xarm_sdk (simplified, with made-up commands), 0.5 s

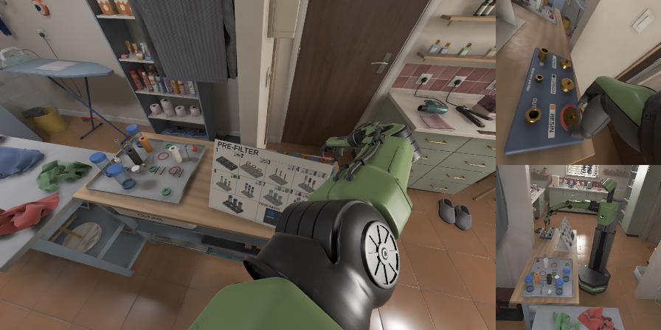R 182 -750 76, 0 0 -100, 100 -5 0, 26, tips 15 17 124, 15 72 125, 6 45 63, -10 42 56. Base. Head -49 48. Camera 102 -60 663, 44 -50 -75, -75 -66 0
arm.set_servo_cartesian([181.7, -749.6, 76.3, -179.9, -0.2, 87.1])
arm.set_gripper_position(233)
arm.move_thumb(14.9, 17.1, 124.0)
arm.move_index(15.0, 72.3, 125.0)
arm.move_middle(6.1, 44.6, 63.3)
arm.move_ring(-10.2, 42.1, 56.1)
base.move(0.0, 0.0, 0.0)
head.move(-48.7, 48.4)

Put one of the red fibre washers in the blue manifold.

arm.set_servo_cartesian([187.4, -751.6, 76.0, -180.1, -1.2, 83.2])
arm.set_gripper_position(96)
arm.move_thumb(15.2, 24.4, 123.1)
arm.move_index(16.0, 63.8, 123.7)
arm.move_middle(6.1, 44.1, 63.7)
arm.move_ring(-10.2, 41.7, 56.8)
